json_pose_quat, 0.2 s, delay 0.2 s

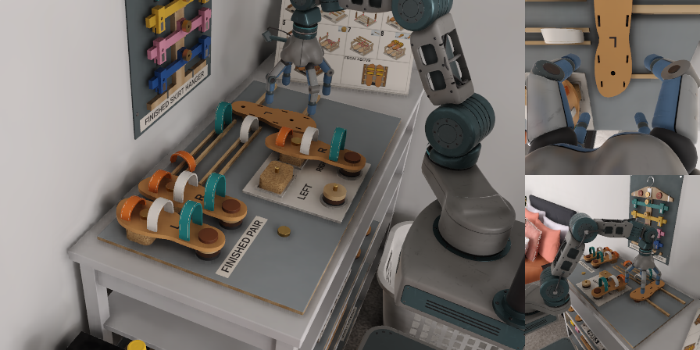R 570 -230 114, -1 1 -100, -65 -76 0, 138, tips 0 -79 158, 78 0 157, 0 79 157, -79 0 157. Base. Camera 37 1078 876, 34 -73 -59, -88 -47 6
{"arm": {"position": [0.570, -0.230, 0.114], "rotation": [0.002, -0.938, 0.348, 0.006], "gripper": 0.138, "thumb": [0.000, -0.079, 0.158], "index": [0.078, 0.000, 0.157], "middle": [0.000, 0.079, 0.157], "ring": [-0.079, 0.000, 0.157]}, "base": [0.000, 0.000, 0.000]}

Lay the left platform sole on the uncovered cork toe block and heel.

{"arm": {"position": [0.570, -0.230, 0.068], "rotation": [0.001, -0.939, 0.345, 0.003], "thumb": [0.000, -0.079, 0.157], "index": [0.079, 0.000, 0.157]}}
